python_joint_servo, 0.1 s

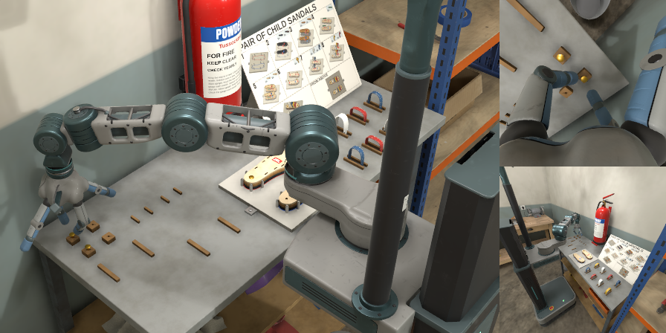R joints -5 -36 74 31 0 75 41, 644 370 62, 0 0 -100, 100 0 0, 28, tips 0 -23 157, 124 0 138, 0 23 158, -124 0 138. Torso joints 591. Base. Camera -504 1022 1263, 52 -58 -63, -74 -67 0
arm.servo_j([-0.082, -0.623, 1.293, 0.533, -0.001, 1.311, 0.708])
arm.gripper.move(0.028)
arm.move_thumb(0.000, -0.023, 0.157)
arm.move_index(0.124, 0.000, 0.138)
arm.move_middle(0.000, 0.023, 0.158)
arm.move_ring(-0.124, 0.000, 0.138)
torso.move(0.591)
base.move(0.000, 0.000, 0.000)

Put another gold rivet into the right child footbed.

arm.servo_j([-0.104, -0.594, 1.322, 0.523, -0.001, 1.292, 0.700])
arm.gripper.move(0.022)
arm.move_thumb(0.000, -0.020, 0.157)
arm.move_index(0.124, 0.000, 0.137)
arm.move_middle(0.000, 0.020, 0.158)
arm.move_ring(-0.124, 0.000, 0.137)
